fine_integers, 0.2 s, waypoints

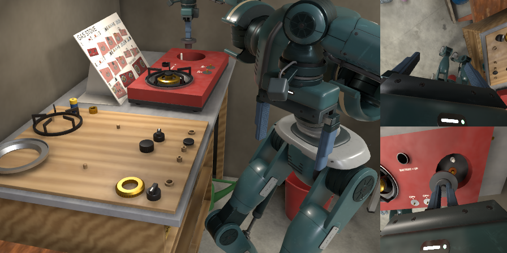R -24 -754 185, 0 1 -100, -59 -81 0, 14. L 315 272 269, 0 0 -100, 22 -98 0, 110. Base. Camera 699 643 586, -41 -78 -48, -89 46 0
-2416,-75363,18526,-29804,9783,34,1412,31533,27195,26888,31195,3409,-9,11000,0,0,0

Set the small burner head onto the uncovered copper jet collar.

-4739,-77609,17126,-29879,9775,68,17,31533,27207,26877,31201,3410,-11,11000,1,1,0
